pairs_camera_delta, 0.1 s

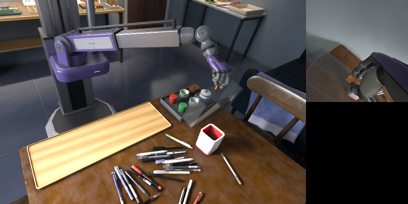R 302 -80 848, 2 86 51, 58 41 -71, 19, tips 15 31 122, 24 65 123, 6 64 123, -9 32 79, -18 32 71. Base. Camera 682, 10 -76 -64

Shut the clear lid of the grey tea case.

position x=+0 y=+0 z=+0 grip=-8 thumb thumb_x=+0 thumb_y=+4 thumb_z=+0 index index_x=+0 index_y=-3 index_z=+0 middle middle_x=+0 middle_y=-6 middle_z=+0 ring ring_x=+0 ring_y=+0 ring_z=-1 little little_x=+1 little_y=+0 little_z=+1 | base forward=+0 left=+0 turn_left=+0.0
